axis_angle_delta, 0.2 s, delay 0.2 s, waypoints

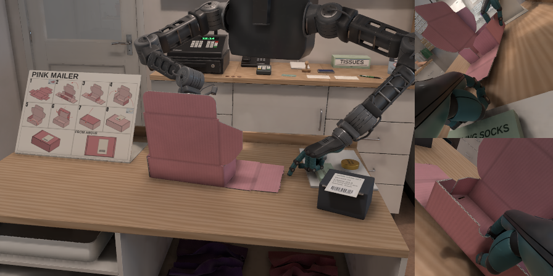R 572 -36 59, -5 -3 -100, 89 44 -6, 0, tips 17 42 123, 21 56 124, 7 52 125, -12 51 122. L 496 335 3, 11 -13 -99, -66 73 -17, 0, tips 33 -78 94, 28 -110 122, 6 -40 64, -10 -38 59. Base. Camera 1666 606 547, -83 -45 -34, -47 88 0

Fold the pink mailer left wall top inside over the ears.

right position: 0.0 0.0 0.2; rotation: -0.22 0.79 -0.57 0.1; thumb: 0.2 2.8 -1.4; index: -0.1 -1.5 -0.6; middle: -0.2 -1.3 -0.8; ring: 0.0 0.0 0.0
left position: 0.0 0.0 0.1; thumb: 0.0 0.0 0.0; index: 0.1 0.0 0.0; middle: 0.0 0.0 0.0; ring: 0.0 0.0 0.0
base: 0.0 0.0 0.0
